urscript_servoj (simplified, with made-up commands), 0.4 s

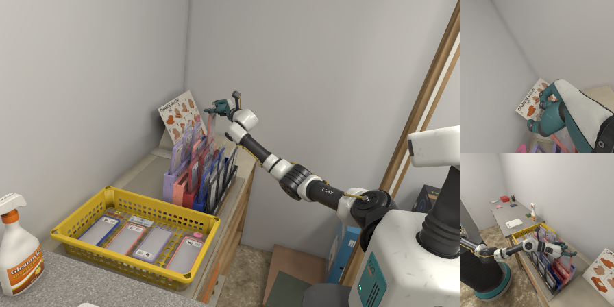R joints 46 58 54 2 -31 106, 530 -822 1215, 92 -25 -29, -19 -96 21, 40, tips 14 19 124, 21 42 63, 3 106 125, -10 38 59, -21 38 54. Torso joints 341. Base. Camera 380 444 1650, 2 -89 -45, -99 -9 13
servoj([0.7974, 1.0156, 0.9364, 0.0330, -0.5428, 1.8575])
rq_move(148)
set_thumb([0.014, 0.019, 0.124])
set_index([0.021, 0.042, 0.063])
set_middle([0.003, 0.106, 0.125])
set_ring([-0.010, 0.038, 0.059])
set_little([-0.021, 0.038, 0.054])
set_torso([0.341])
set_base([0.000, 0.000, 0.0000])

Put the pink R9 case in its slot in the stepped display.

servoj([0.7691, 1.0136, 0.9321, 0.0106, -0.5226, 1.8965])
rq_move(186)
set_thumb([0.013, 0.026, 0.124])
set_index([0.021, 0.042, 0.064])
set_middle([0.004, 0.099, 0.126])
set_little([-0.021, 0.037, 0.054])
